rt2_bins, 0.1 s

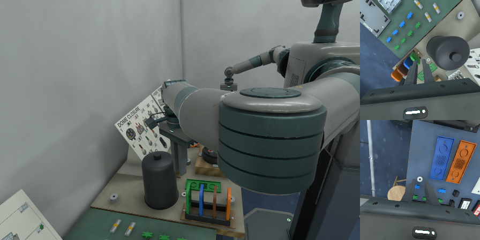R 341 -733 58, 0 1 -100, 100 3 0, 30. L 501 296 193, 0 0 -100, 83 -56 0, 16. Base. Camera 373 785 601, 22 -88 -41, -97 -22 -4

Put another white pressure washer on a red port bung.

0 128 128 128 128 128 128 194 128 128 128 128 128 128 222 128 128 128
